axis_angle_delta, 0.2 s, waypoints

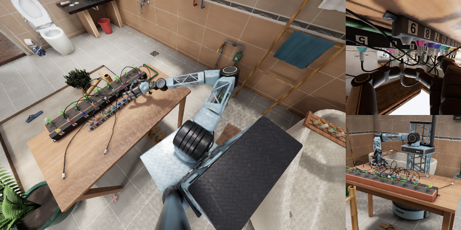R 735 30 112, 69 69 -23, -71 70 -1, 6, tips 0 -19 159, 30 94 176, 0 10 159, -30 95 176. Base. Camera -8 163 830, 39 -30 -87, -61 -79 0

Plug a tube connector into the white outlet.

position: 0.1 -0.1 -1.5; rotation: -0.68 0.31 -0.66 0.2; gripper: 0.0; thumb: 0.0 2.4 -1.8; index: 0.0 0.0 0.0; middle: 0.0 -3.4 -2.9; ring: 0.0 0.0 0.0
base: 0.0 0.0 0.0
